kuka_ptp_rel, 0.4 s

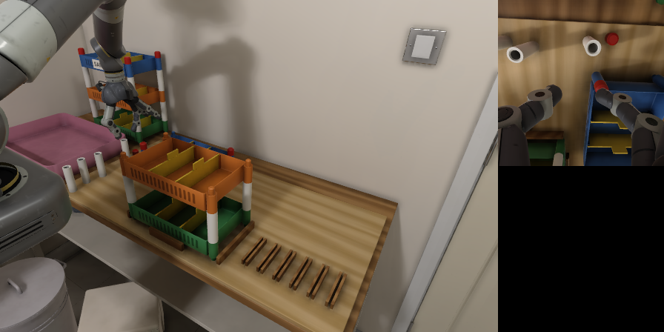R joints -6 54 42 86 -61 64 44, 591 337 967, 3 -1 -100, 100 0 3, 44, tips 0 -37 176, 30 122 159, 0 30 178, -30 125 157. Torso joints 856. Camera -60 -571 1422, 74 45 -50, 53 -85 3

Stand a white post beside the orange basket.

PTP_REL {A1 -6.22, A2 6.33, A3 -1.29, A4 -9.82, A5 -1.93, A6 2.98, A7 -0.37}
GRIP(26.7)
SET_thumb({thumb_x 0.0, thumb_y 6.9, thumb_z -1.0})
SET_index({index_x 0.0, index_y -1.2, index_z 0.8})
SET_middle({middle_x 0.0, middle_y -4.6, middle_z -1.3})
SET_ring({ring_x 0.0, ring_y -0.9, ring_z 1.1})
